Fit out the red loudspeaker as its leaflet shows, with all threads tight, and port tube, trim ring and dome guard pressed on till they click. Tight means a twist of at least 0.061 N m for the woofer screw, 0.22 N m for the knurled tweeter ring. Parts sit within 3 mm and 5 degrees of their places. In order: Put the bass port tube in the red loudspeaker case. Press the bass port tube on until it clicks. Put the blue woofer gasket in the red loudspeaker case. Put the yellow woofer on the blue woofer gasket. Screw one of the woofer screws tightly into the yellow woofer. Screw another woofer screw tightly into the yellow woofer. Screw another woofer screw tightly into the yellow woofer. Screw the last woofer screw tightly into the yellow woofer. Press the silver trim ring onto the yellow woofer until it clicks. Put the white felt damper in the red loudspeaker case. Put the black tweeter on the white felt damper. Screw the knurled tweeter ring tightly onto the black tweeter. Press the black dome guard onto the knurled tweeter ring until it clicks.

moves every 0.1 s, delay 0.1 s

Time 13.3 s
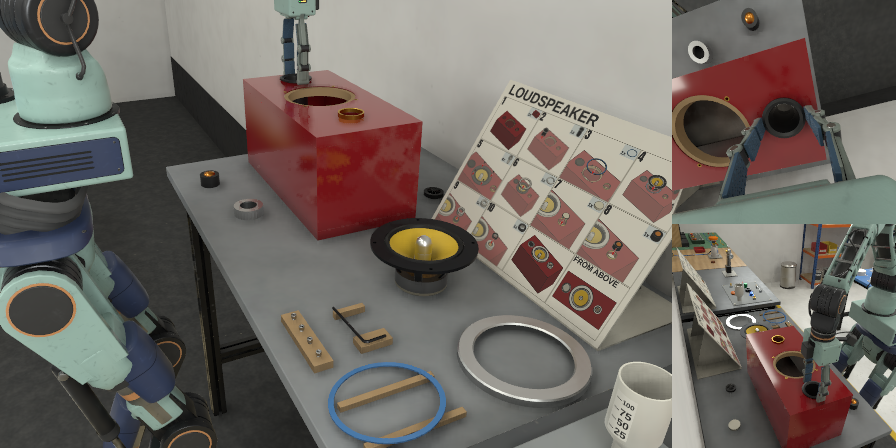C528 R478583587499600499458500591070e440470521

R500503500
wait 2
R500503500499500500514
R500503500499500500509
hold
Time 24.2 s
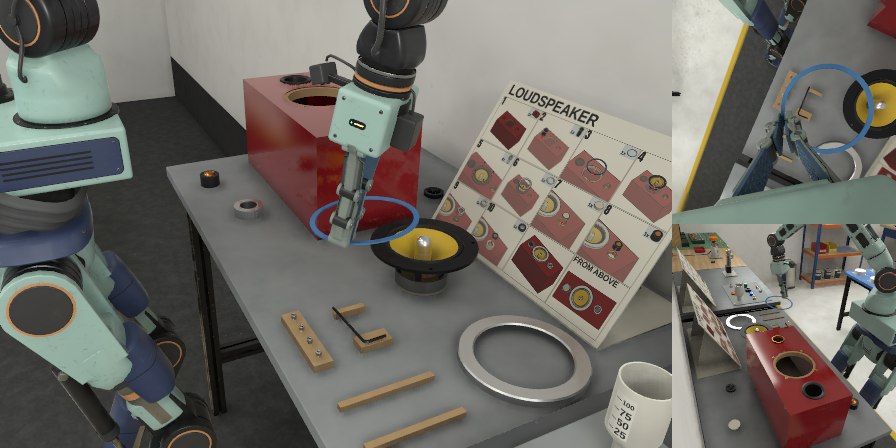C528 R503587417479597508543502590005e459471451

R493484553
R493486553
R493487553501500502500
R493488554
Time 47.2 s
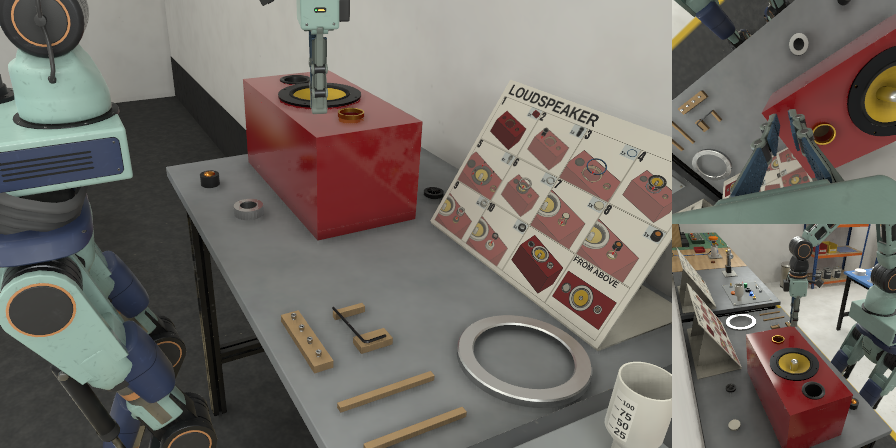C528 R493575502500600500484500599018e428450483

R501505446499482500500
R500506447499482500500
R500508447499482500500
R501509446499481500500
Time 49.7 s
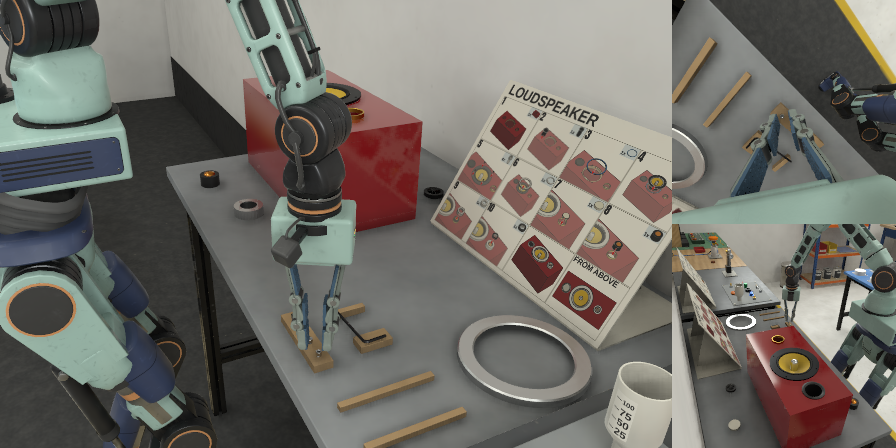C528 R494625411499600500400499509018e456479432

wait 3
R502504500500501500500
R503509500501502500500
R503510500
R501509500
R500505500
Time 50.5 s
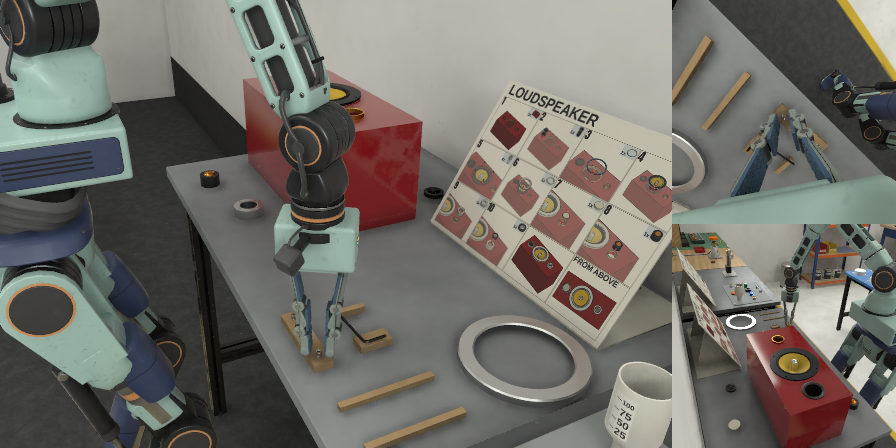C528 R495628411499600501401499511018e457481431

hold
hold
R500500500500500499481
hold
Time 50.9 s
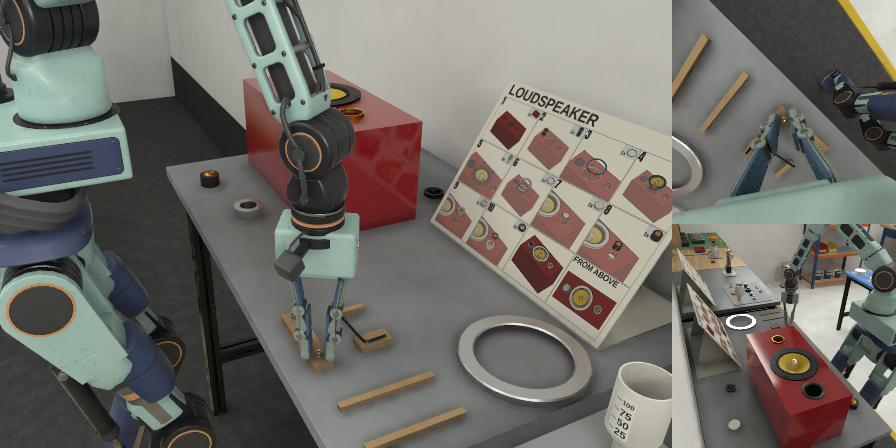C528 R495629411499600501401499511019e458482430

hold
hold
hold
hold
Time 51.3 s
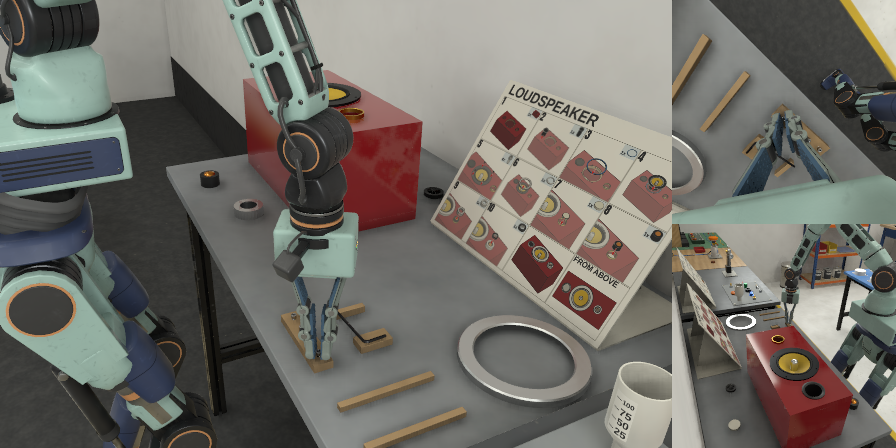C528 R495629411500600501401500511007e457482430

hold
hold
R500490500500499500500
R500478502500497500500
R501465508500490500500
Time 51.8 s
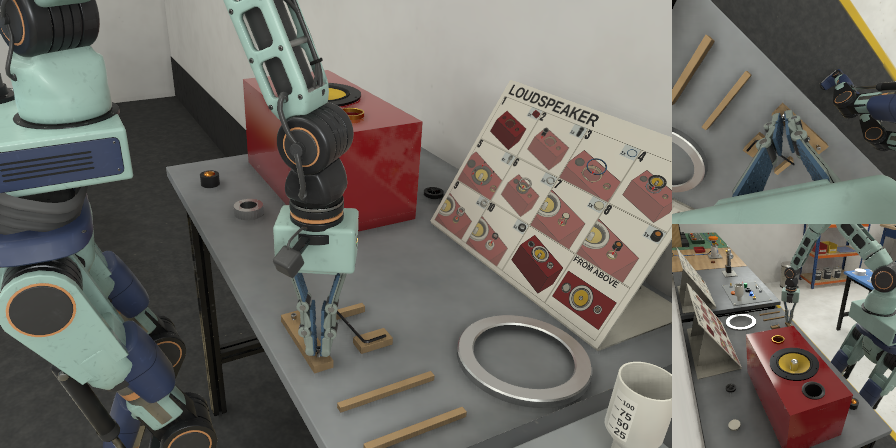C528 R495626411500600501401500510006e457481430

R502457515500484501500
R503456524500481501500
R504459532500480500500
R504463538500480500500
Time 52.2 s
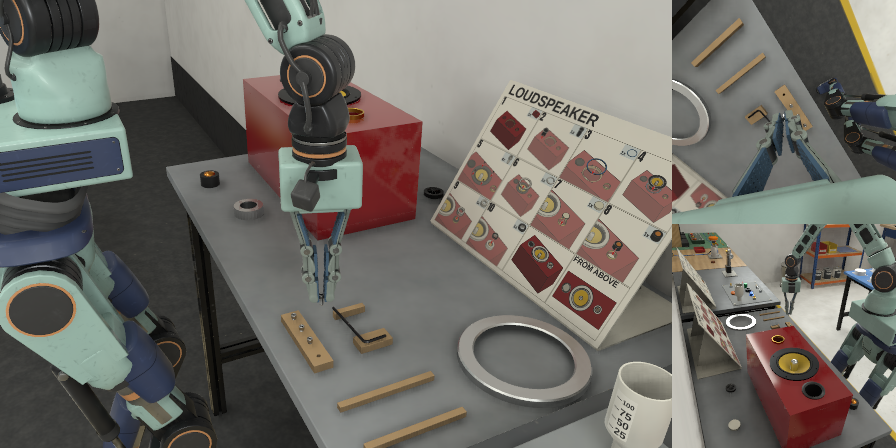C528 R496609419500600500401500486006e448469437

R505466543501480501500
R505470545501480501500
R506473545501480500500
R506475547501480500500
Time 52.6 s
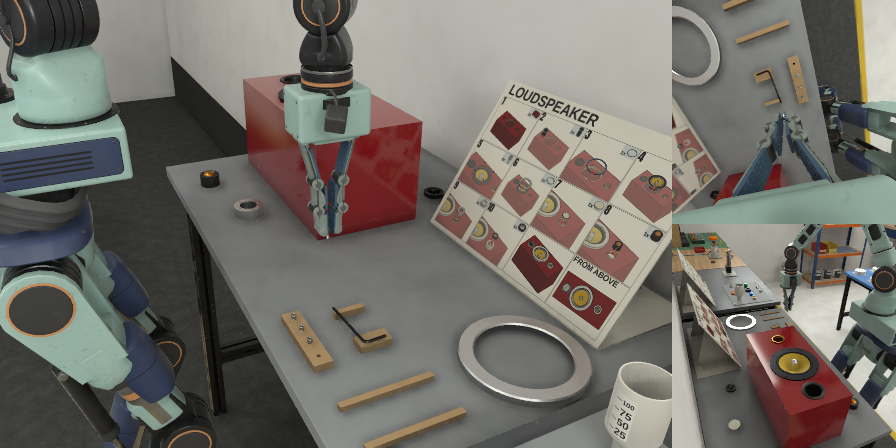C528 R498594438500600500410500457006e441460447

R506476549501480500500
R506478550500480501500
R506479550500480501500
R506481550501481500500
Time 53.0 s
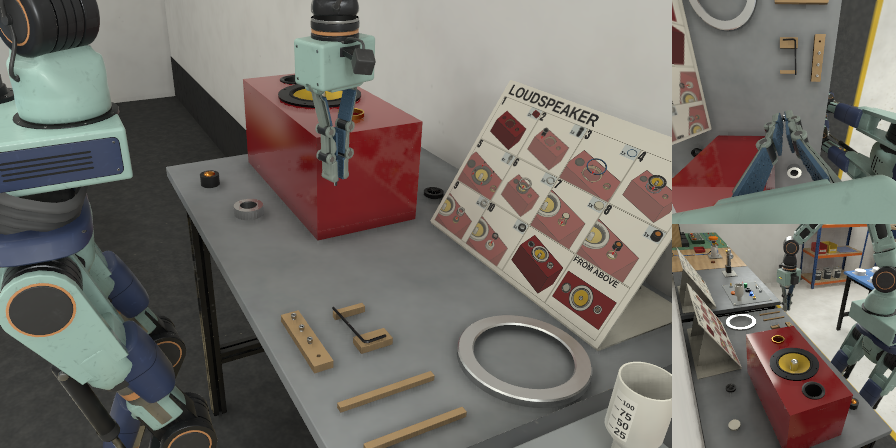C528 R500584459500600500427499432006e436455456

R506482551501480500500
R506484552501480500500
R506485552501480500500
R506486552501480500500
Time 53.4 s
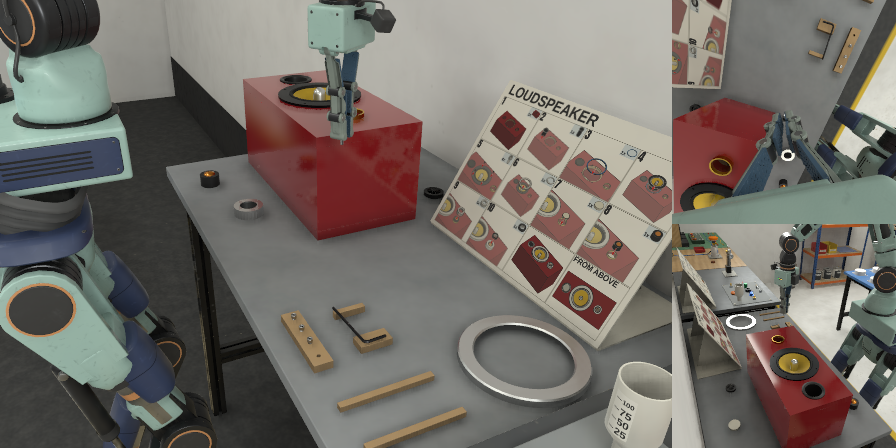C528 R503576481500600500450500413006e435453462

R506487552501480500500
R507489552501480500500
R507490553500480500500
R506491553500481500500
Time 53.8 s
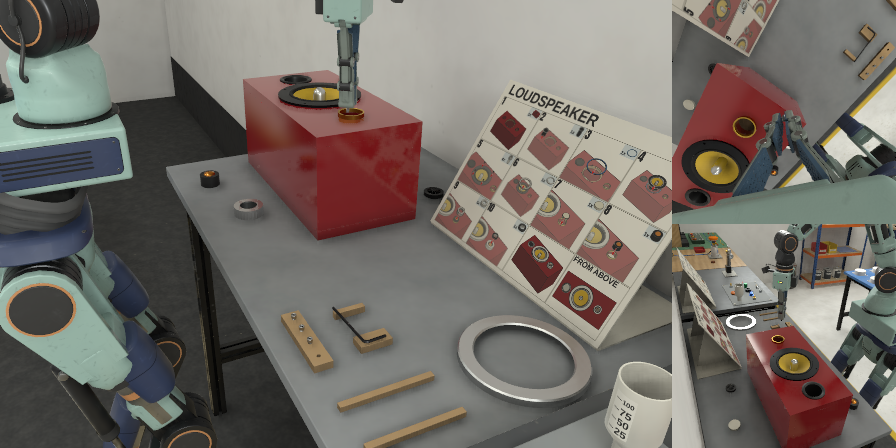C528 R506571503500600500479500402006e439454467

R506492554501480500500
R506494553501480500500
R506496553501480499500
R506500554501480499500
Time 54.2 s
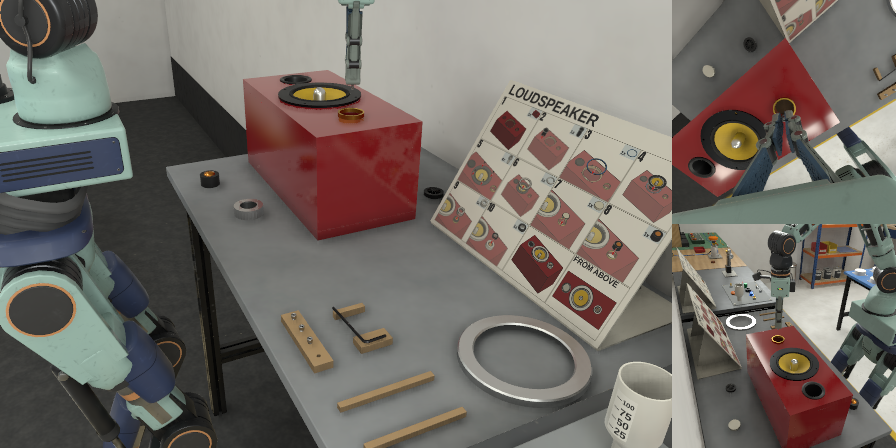C528 R508567527499600501509501400006e448459473

R506504552501481500500
R505511546500482500500
R504518537500484499500
R502520521501490499500
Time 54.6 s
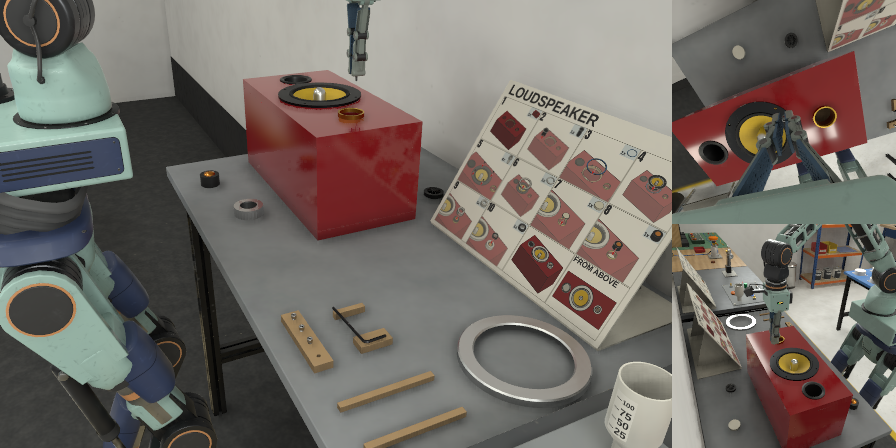C528 R511570548499600500536500407006e458467483

R501518507501496499500
R501510499
R500503499501500500500
hold
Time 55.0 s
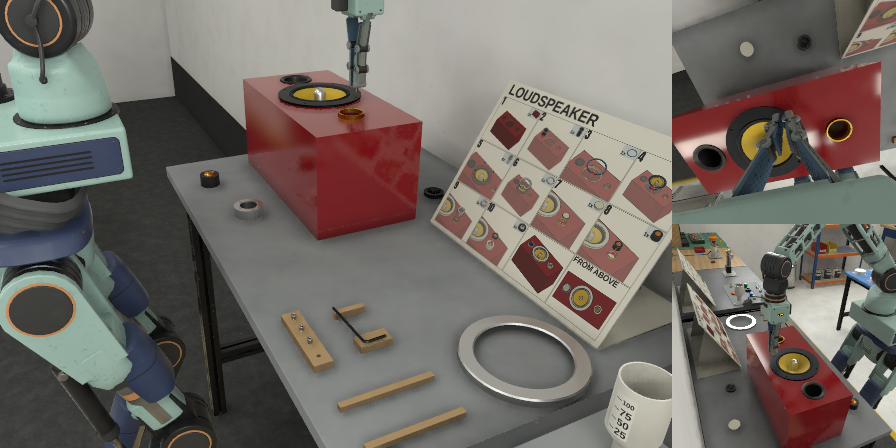C528 R511576551500600501542501409006e462472486

hold
R499503498499500500500
R498505496
R498507497
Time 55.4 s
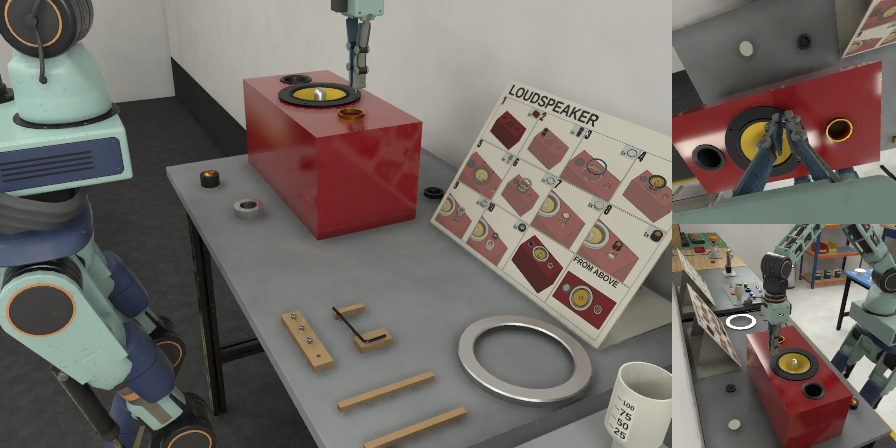C528 R511577550499600501542501409006e462472486

R499506499
hold
hold
R500500500
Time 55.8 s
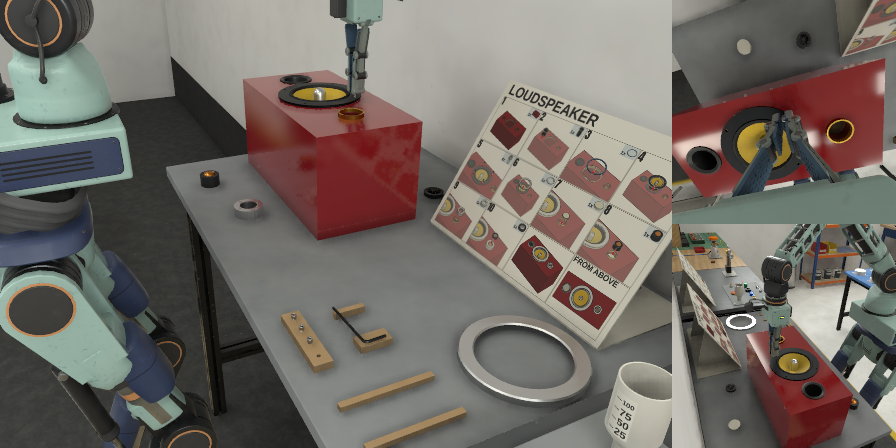C528 R510579550499600500542501409006e463472486

hold
R500501500
R500503500
R500506500
R500505500
R500502500499504501500
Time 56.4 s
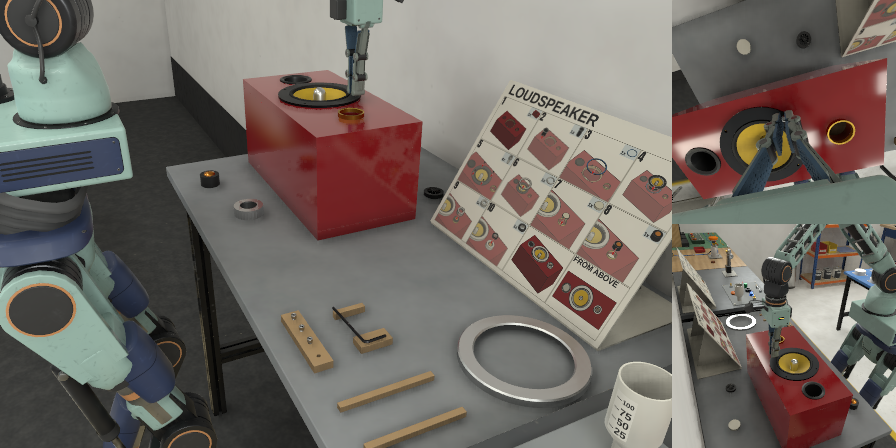C528 R510580550499600501542501409006e463472486

R500501500499523501500
R500501500500544500500
R500501500500554499500
R500501500500556500500
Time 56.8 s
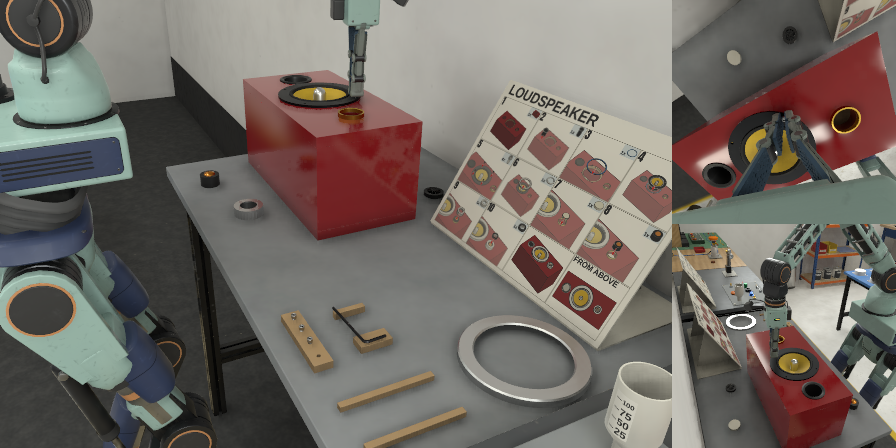C528 R510580550499600500510500400006e462472489

R500501500500556500500
R500501500499556500500
R500501500499556500500
R500501500499556500500
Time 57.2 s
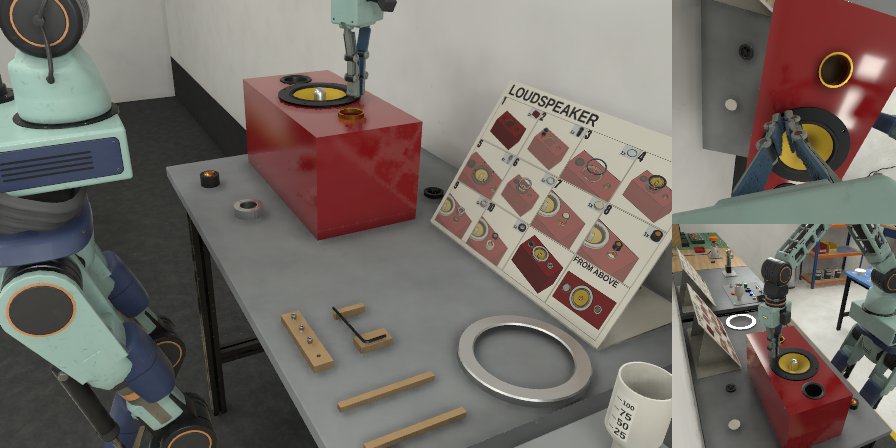C528 R510581550499600501433500426006e457469494

R500501499500555500500
R500501499500555500500
R500501499499556500500
R500501499499555500500
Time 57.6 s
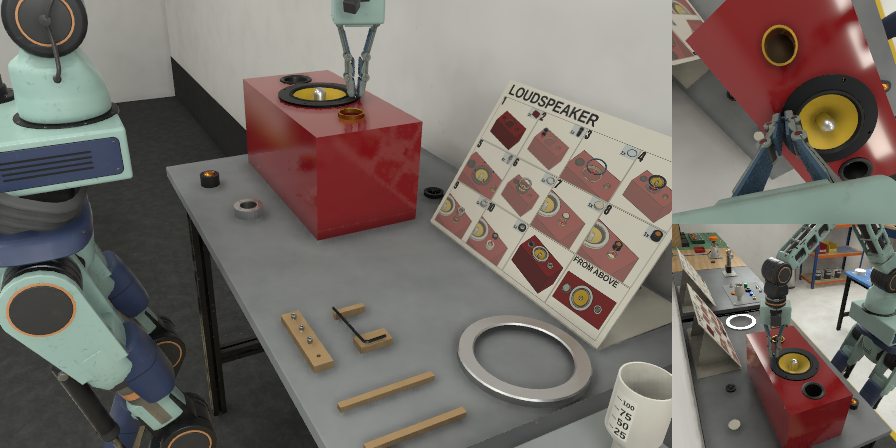C528 R510581550499600501400499500006e453467499

R500501499499555500500
R500501499500555500500
R500500499500556500500
R500500499499556500500
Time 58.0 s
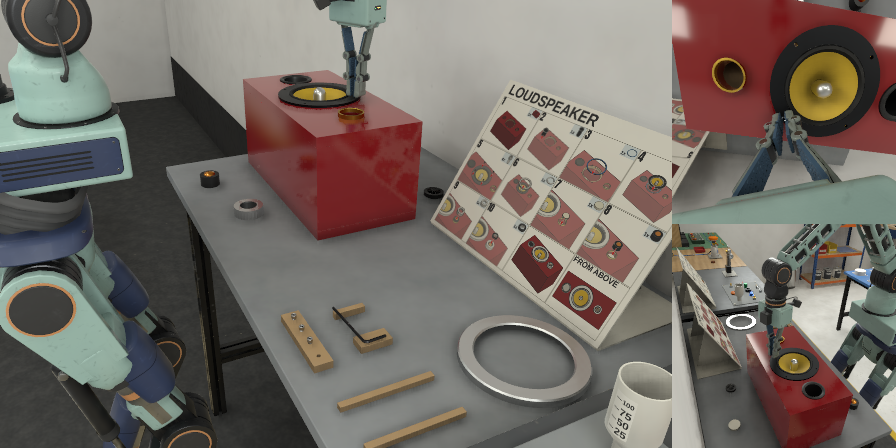C528 R510581550499600500433499574006e450467505

R500500500499556500500
R500500500499555500500
R500500500500556499500
R500500500500555499500
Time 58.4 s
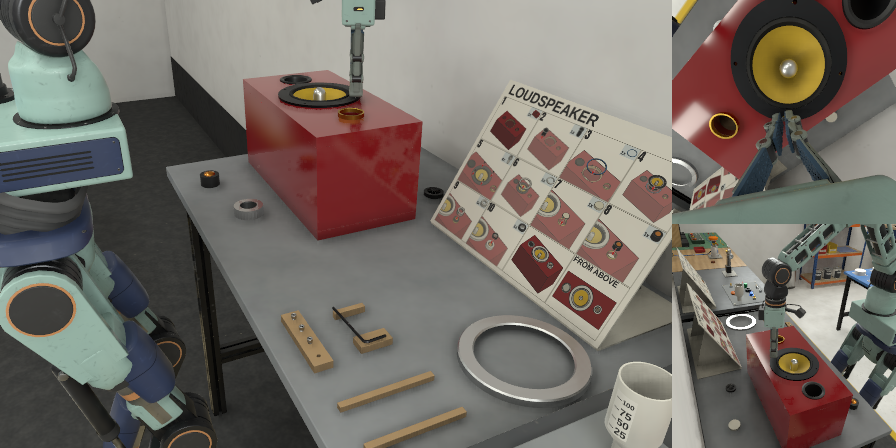C528 R510581550499600500511500599006e446467511

R500500500500555500500
R500500500500555500500
R500500500499555500500
R500500500499555499500
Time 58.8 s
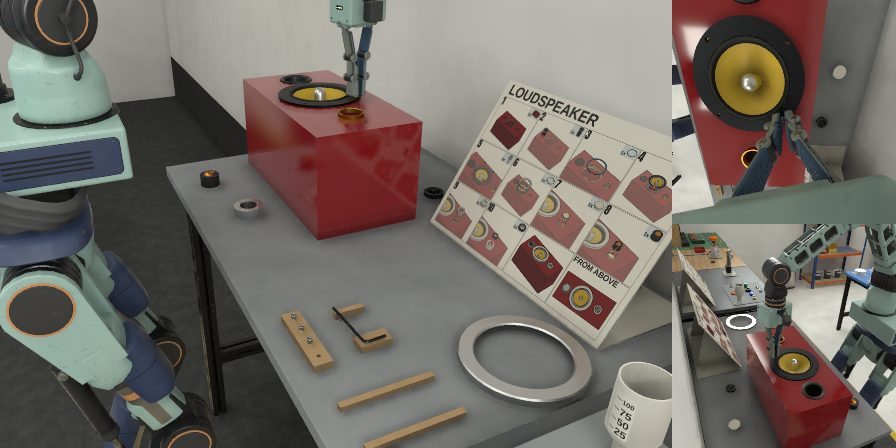C528 R510581550499600500581501559006e443468516

R500500500499555499500
R500500500500552499500
R500500500500531500500
R500500500500512500500
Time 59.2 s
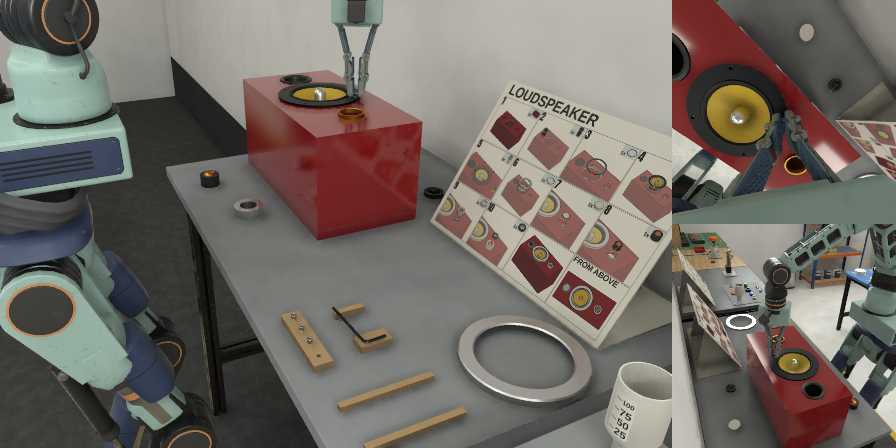C528 R510581550499600500598501482006e439469522

hold
hold
R500500500500500500515
R500500500500500500509
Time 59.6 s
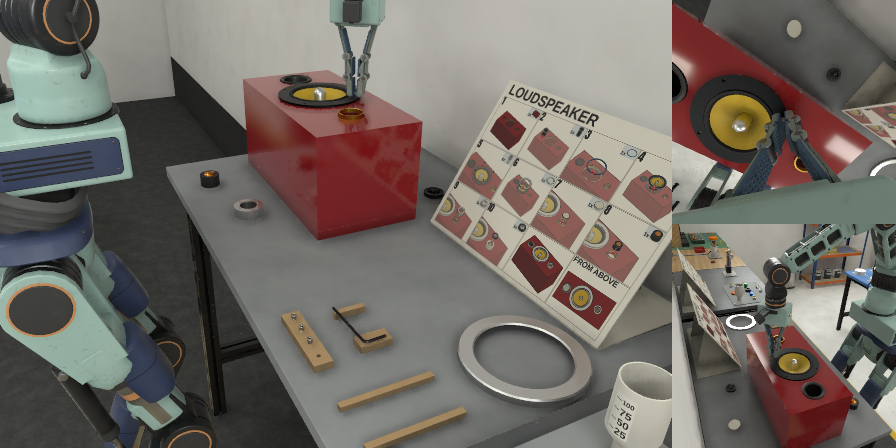C528 R510581550499600500596501472006e439470522

hold
hold
R500500500500496500500
R500500499500476500500
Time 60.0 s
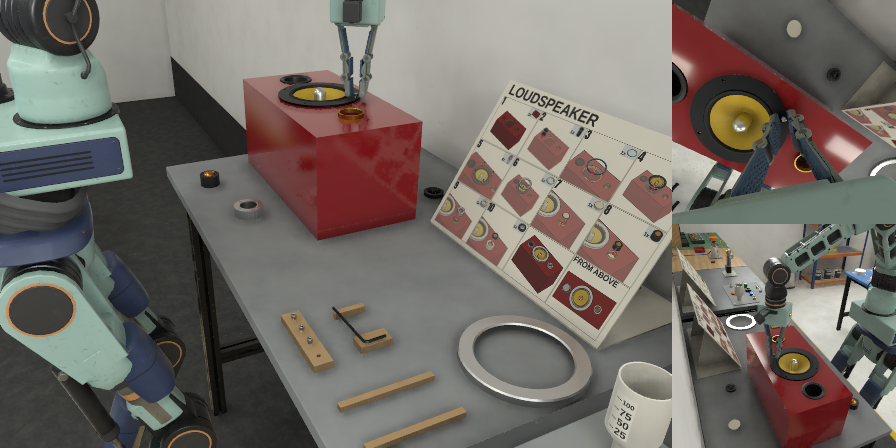C528 R510581550499600500596501472016e439470522

R500501499500454500500
R500501500500443500500
R500500500500443500500
R500499500500443501500
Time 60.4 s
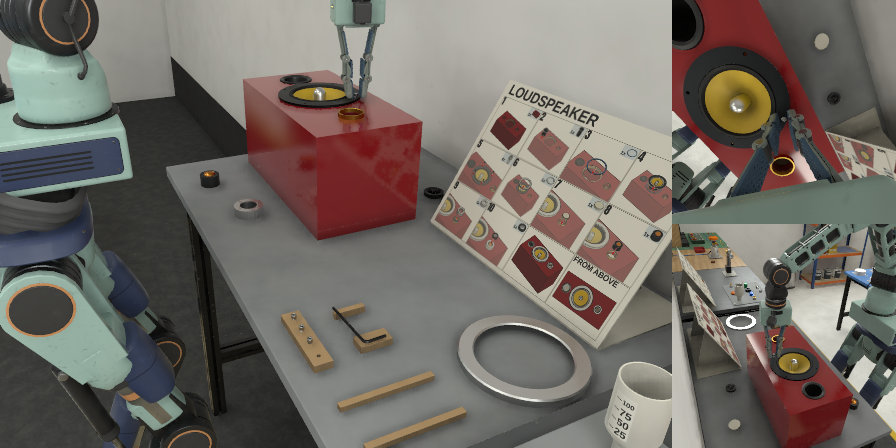C528 R510581550499600499596501529015e441468518

R500500500500441501500
R501500500501442500500
R500500500501442500500
R500499500500442500500
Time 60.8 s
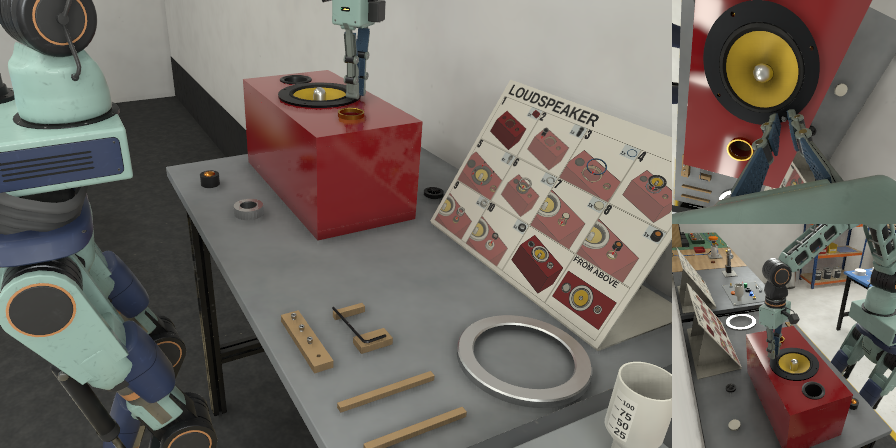C528 R510581550499600500540500592015e445467512

R500500500500442500500
R500500500500442501500
R500500500500442501500
R500501500500442500500
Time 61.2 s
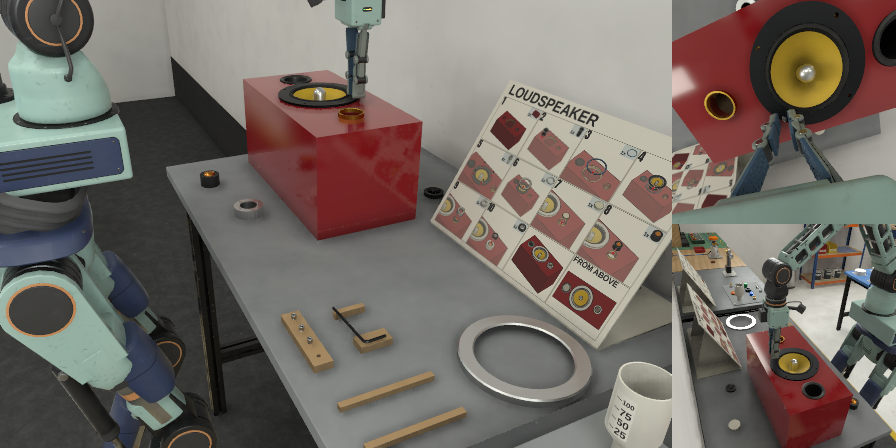C528 R510581550499600500456500590015e449467506

R500500500500442500500
R500500500500442500500
R500500500500442500500
R499500500500442500500
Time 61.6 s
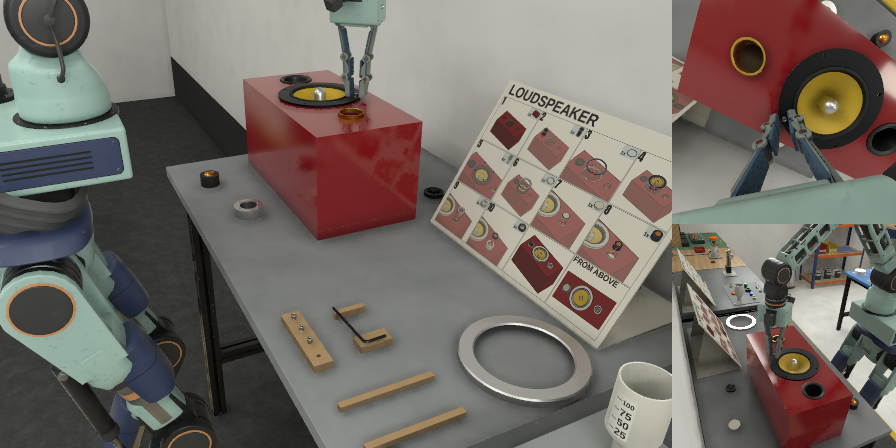C528 R510581550499600500403499524016e452467501

R500500500500442500500
R500501500500442500500
R500501500500442500500
R499500500500442500500
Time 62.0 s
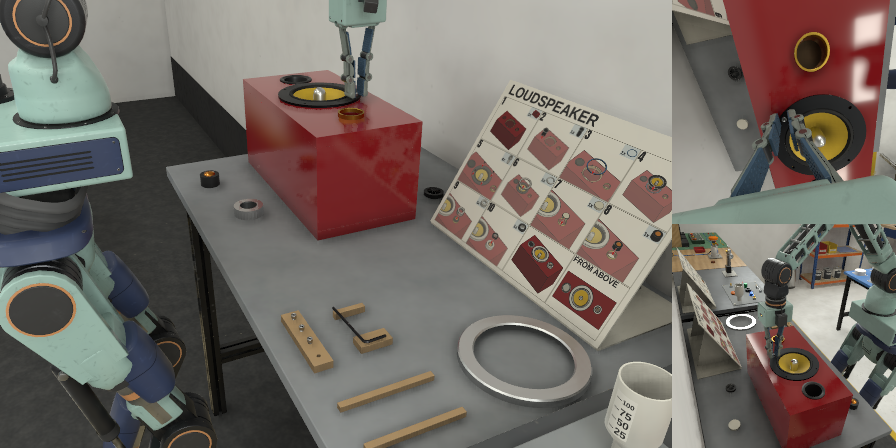C528 R510581550499600500419500441015e456468496

R500500500500442500500
R500500500500442501500
R500500501500445501484
R500500500500467500500
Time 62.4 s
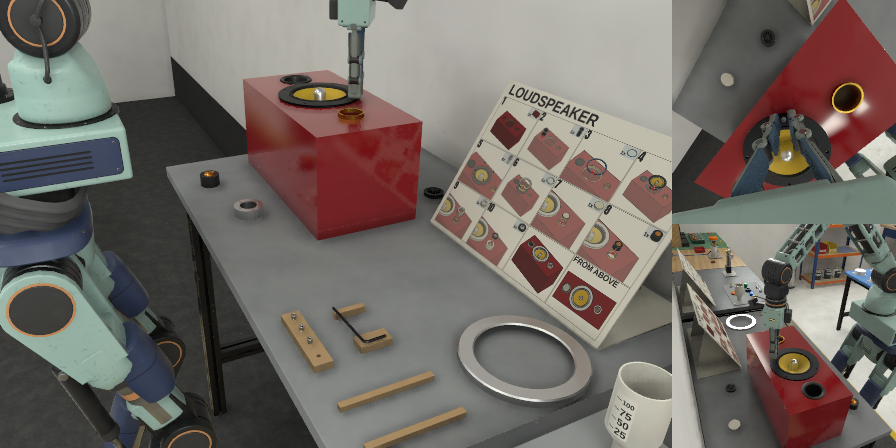C528 R510581550499600500495500400015e461471490

R500500500
R500500500500498500500
R500500500500504500500
R500500500500525500500
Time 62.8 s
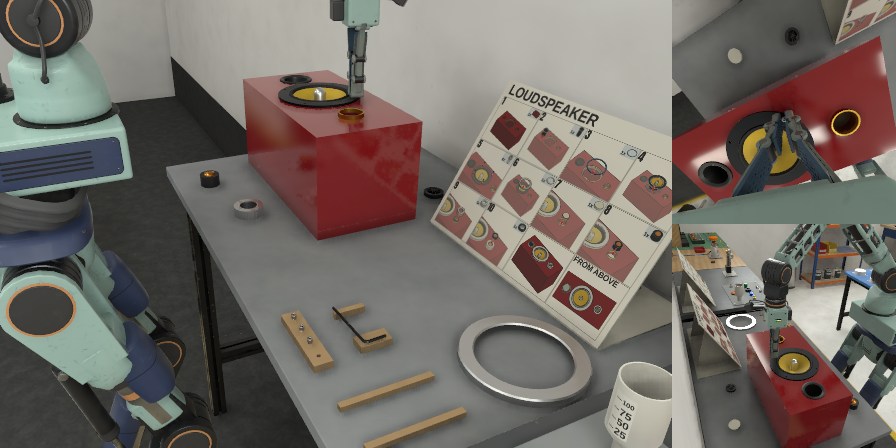C528 R510581550499600500524500403007e462472488

R500500500500546500500
R500500500500556500500
R500500500500558500500
R500500500500558500500
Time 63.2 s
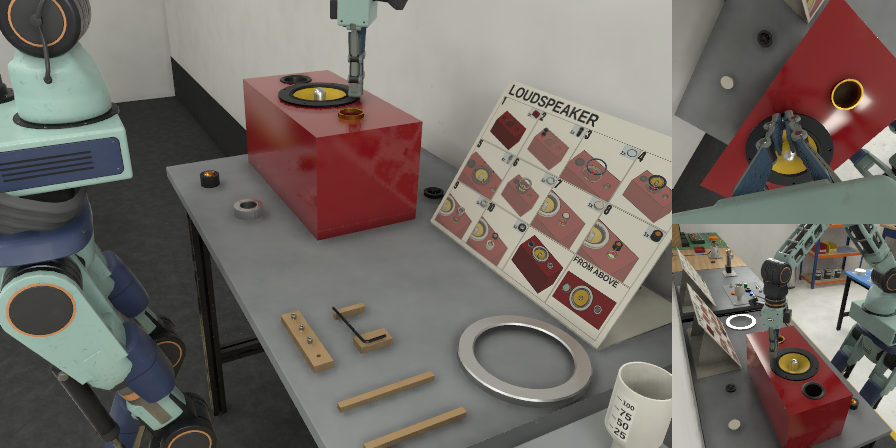C528 R510581550499600500467500406007e459470492

R500500500499558500500
R500500500499558500500
R500500500499558500500
R500500500500557500500
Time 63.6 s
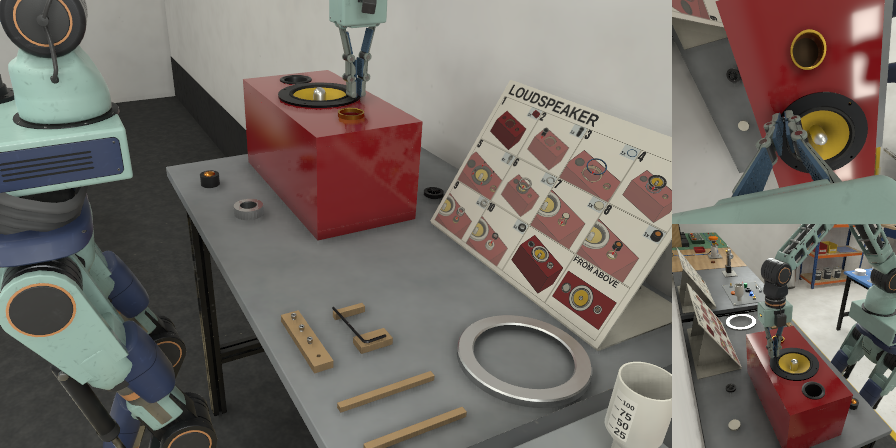C528 R510581550499600500406499465007e455468497

R500500499500558500500
R500500499499558500500
R500500499499559500500
R500500499499558499500
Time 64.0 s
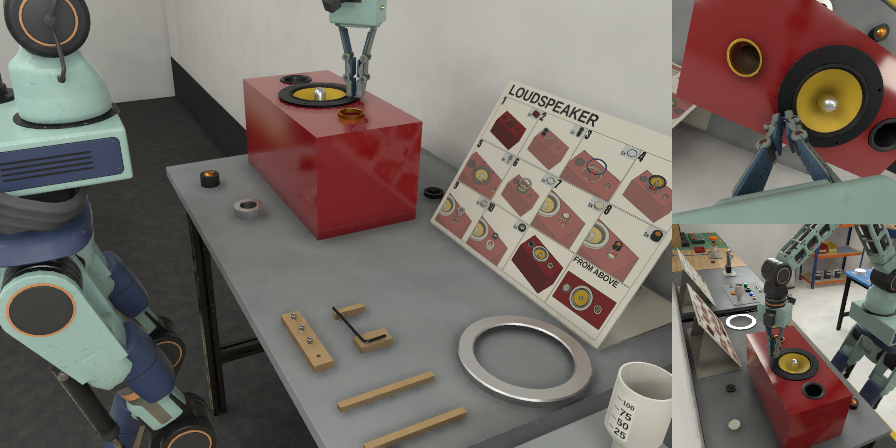C528 R510581550499600500412499548007e451467503

R500500499499558499500
R500500499500558500500
R500500499500558500500
R500500499500558500500
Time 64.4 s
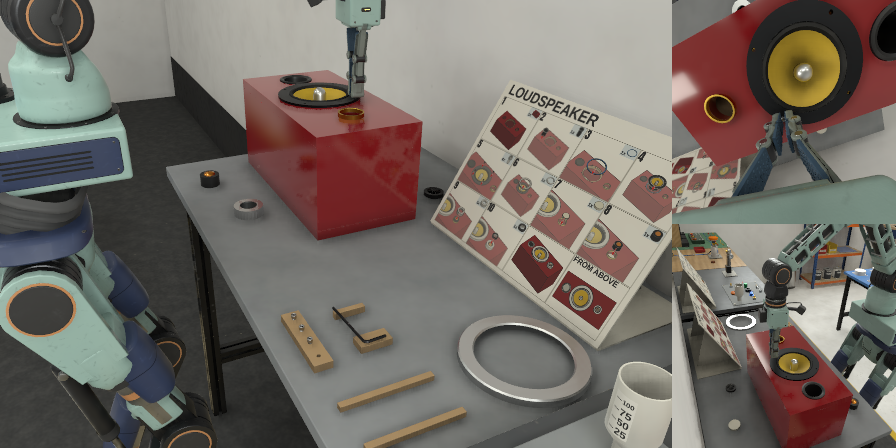C528 R510581550499600500481500598006e447467509

R500500499499558500500
R500500499499558500500
R500500499499558500500
R500500499500558499500
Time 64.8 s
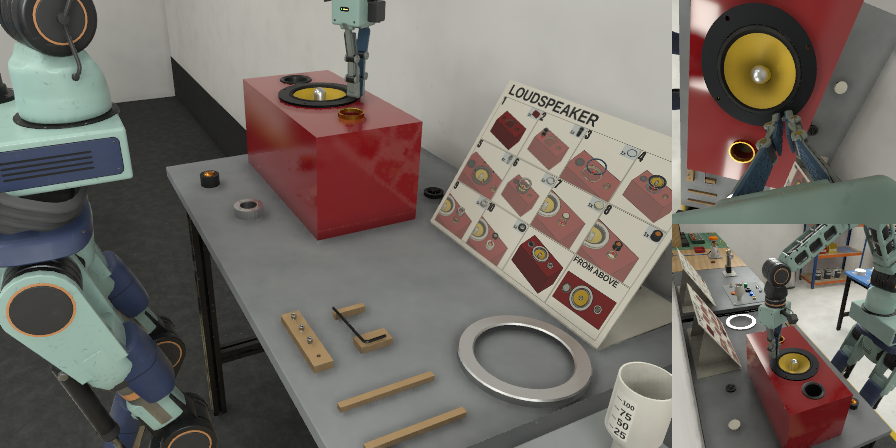C528 R510581550499600500563501577006e444467514

R500500499500558499500
R500500499499558500500
R500500499499554500500
R500500499499534500500
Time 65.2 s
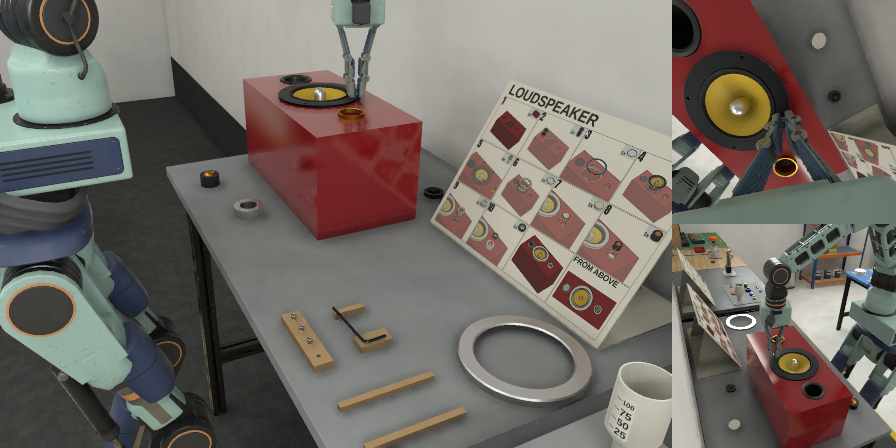C528 R510581550499600500600501502006e440469520

hold
R500500499500502500500
hold
R500500499500499500515
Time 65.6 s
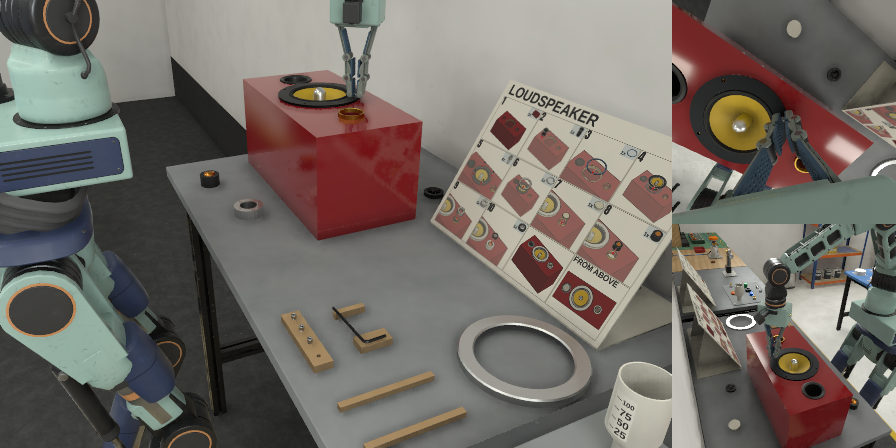C528 R510581550499600500596501471006e439470522

R500500499499499500509
hold
hold
R500500501500496500500
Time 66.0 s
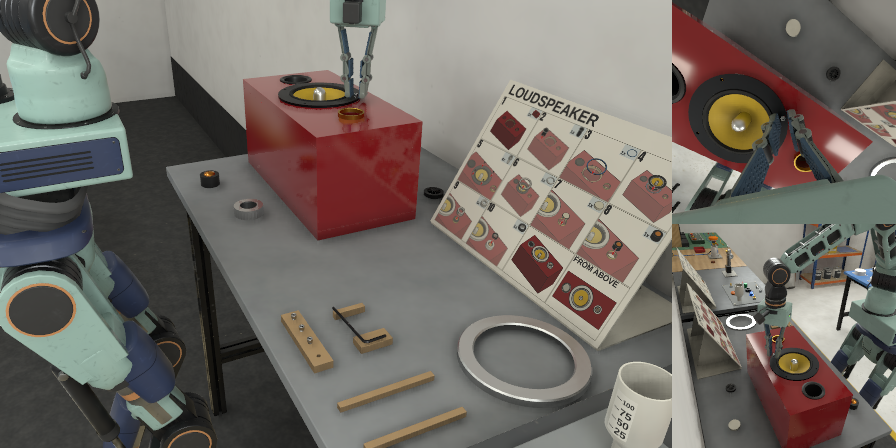C528 R510581549499600500596501471016e439470522

R500500500500475500500
R500500500500454500500
R500500500501443500500
R500500500501442500500
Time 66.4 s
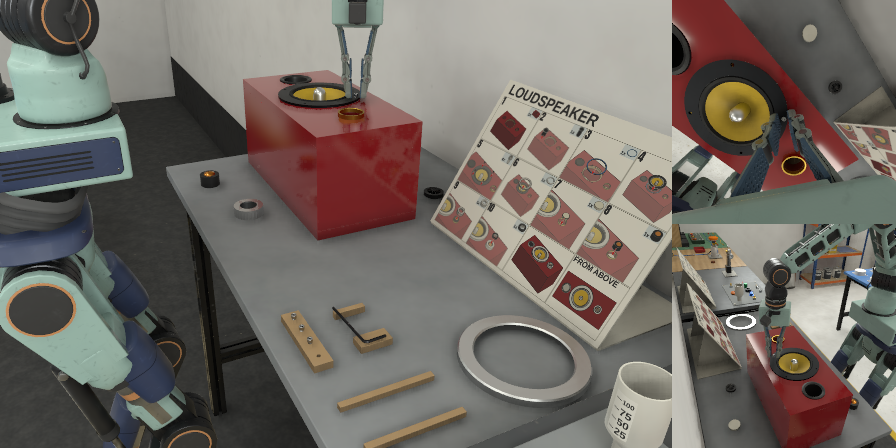C528 R510581550499600499600501507016e440469520

R500500500500443500500
R500500501500442500500
R500499501500442501500
R500499500500441501500
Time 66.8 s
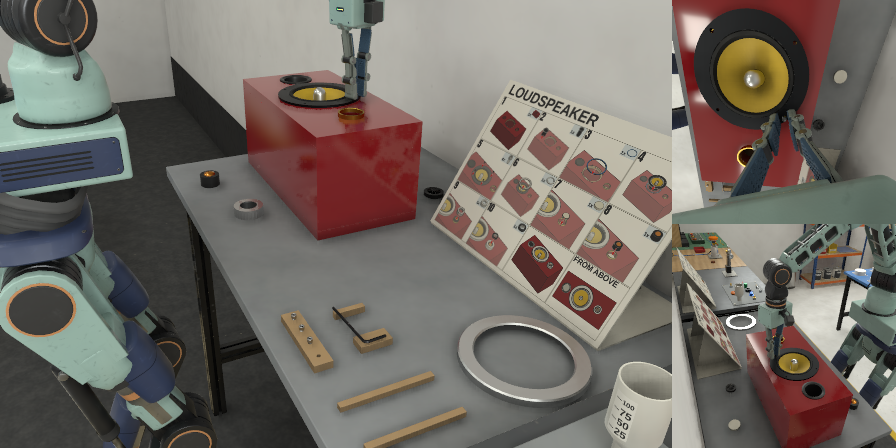C528 R510581550499600500560500580016e444467514

R500500500500441500500
R500500500500442500500
R500500500500442500500
R500500500500441500500
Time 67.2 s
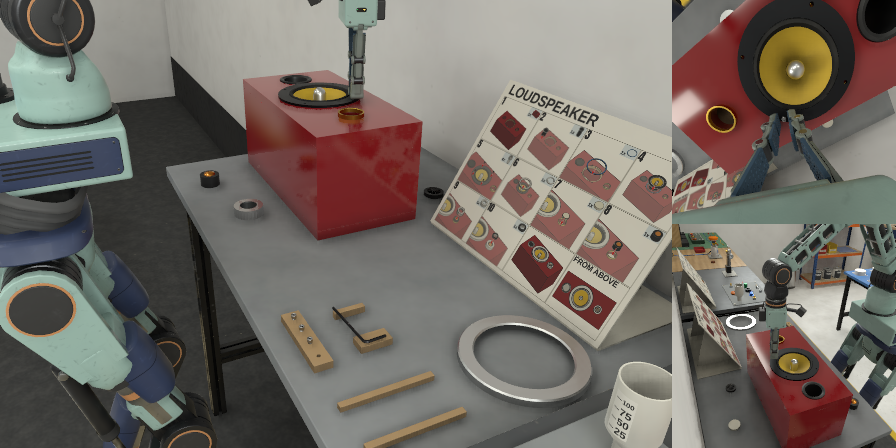C528 R510581550499600500477500597016e448467508

R500500500500442500500
R500500500500443501500
R500501500500442501500
R500501500500442500500
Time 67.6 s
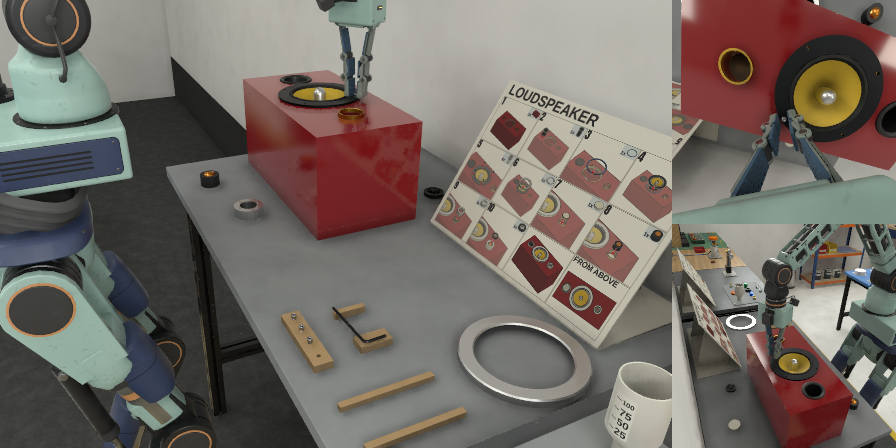C528 R510581550499600500410499544016e451467503

R500500500500442500500
R500500500500442500500
R500500500500442500500
R499500500500442500500
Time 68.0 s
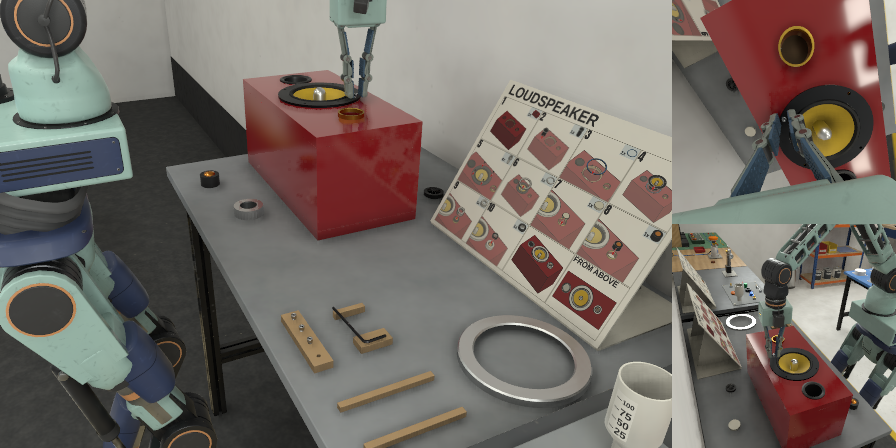C528 R510581550499600500409499459016e455468497

R500500500500442500500
R500500500500442501500
R500500500500443501500
R500500500500446500484
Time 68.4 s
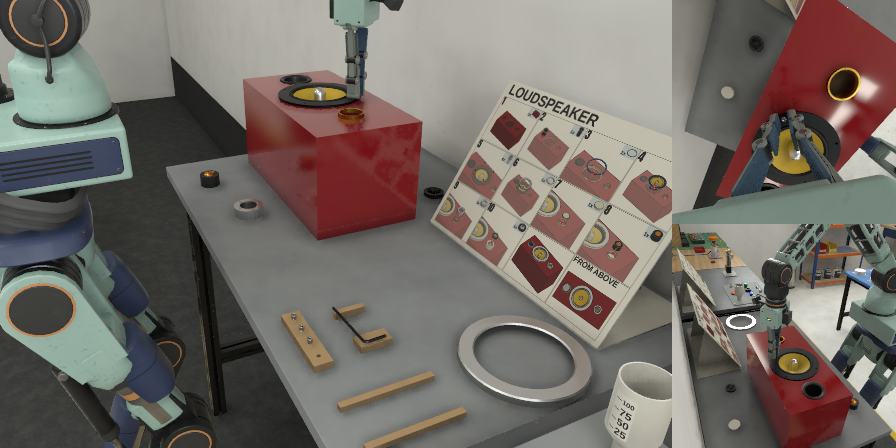C528 R510581550499600500472499404016e460470492

R500500500501465500500
hold
hold
hold
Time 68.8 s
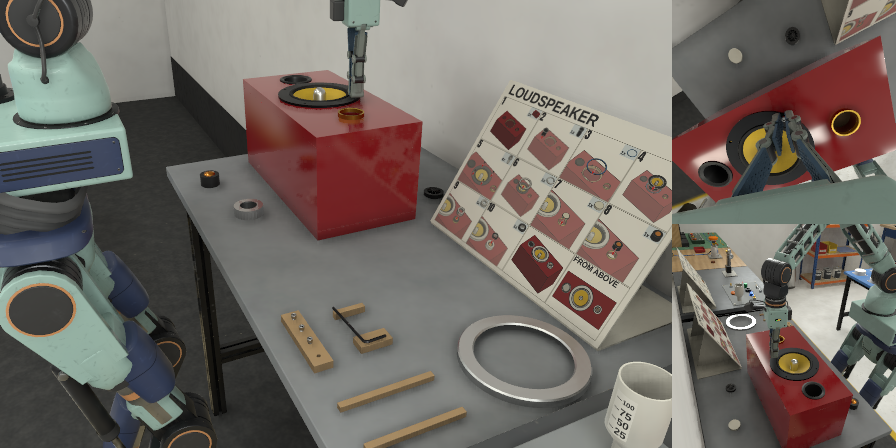C528 R510581550499600500524500403007e462472488

R500500500500500500500
R500500500500504500500
R500500500500524500500
R500500500500546500500
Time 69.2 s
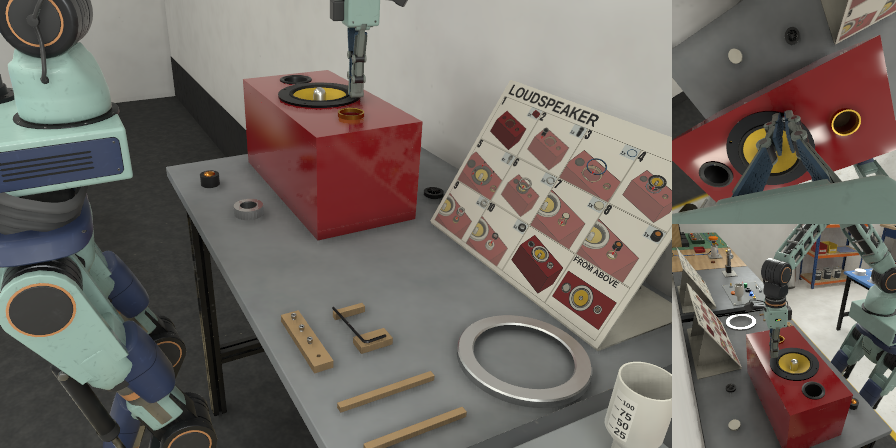C528 R510581550499600500522501402006e462472488

R500500500499557500500
R500500500499558500500
R500500500499558500500
R500501500500559500500
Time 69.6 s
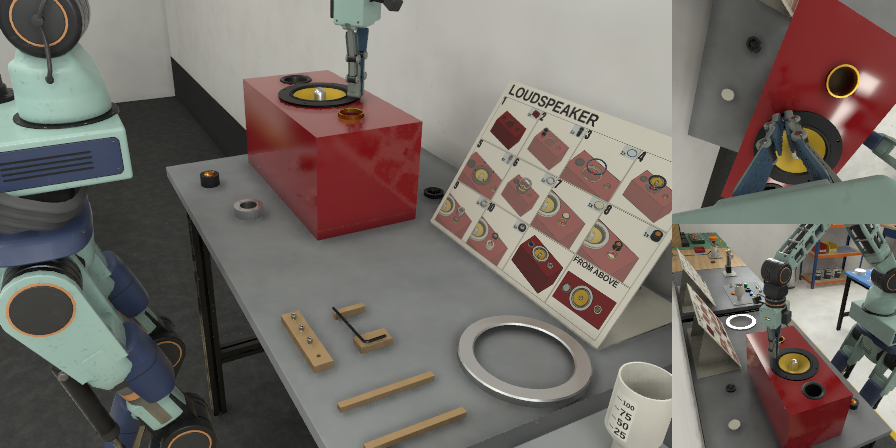C528 R510581550499600500448500414006e458469493

R500501500500559500500
R500501500499558500500
R500501499499558500500
R500500499499558500500
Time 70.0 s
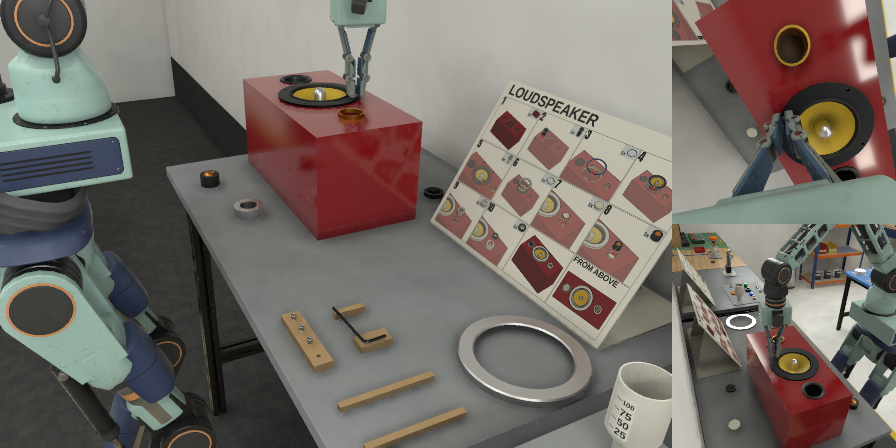C528 R510581550499600500401499485006e454468499

R500500499500559500500
R500500499500559500500
R500500499499557500500
R500500499499558500500
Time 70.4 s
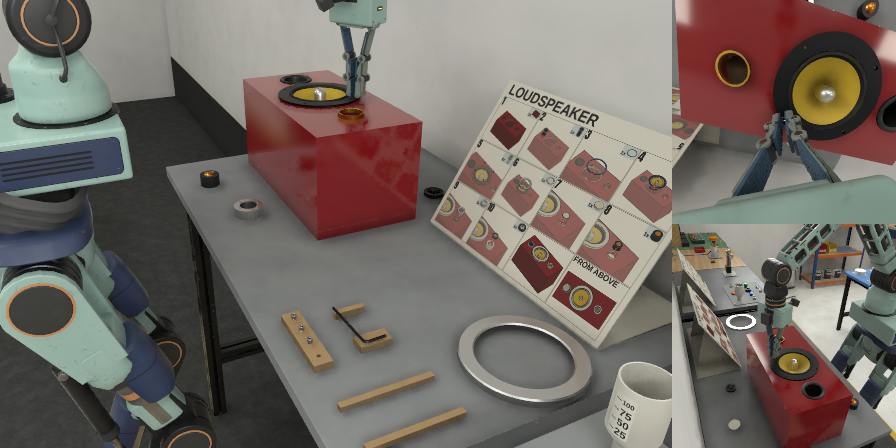C528 R510581550499600501425499566006e450467504

R500500499499558500500
R500501499499558500500
R500501499499558500500
R500501499500559499500
